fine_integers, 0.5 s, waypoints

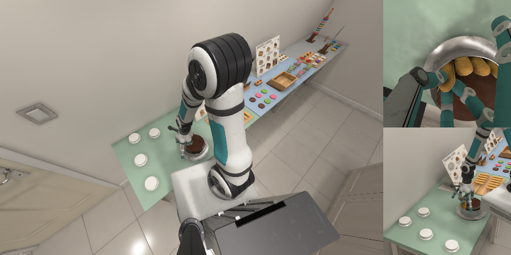R 380 93 116, 1 4 -100, -11 -99 -4, 10, tips 0 -13 147, 90 -29 145, 8 9 147, -8 11 146, -97 -31 142. Base. Camera 8 165 888, 51 -17 -84, -31 -95 0
37951,9314,11554,-30932,1658,-161,953,0,-1284,14666,8983,-2935,14502,757,935,14675,-811,1070,14633,-9677,-3143,14211,0,0,0

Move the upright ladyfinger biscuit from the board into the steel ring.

38074,9362,9726,-31097,1660,-58,0,0,-788,14417,9006,-2956,14491,708,530,14474,-810,715,14482,-9831,-3194,14158,3,7,0
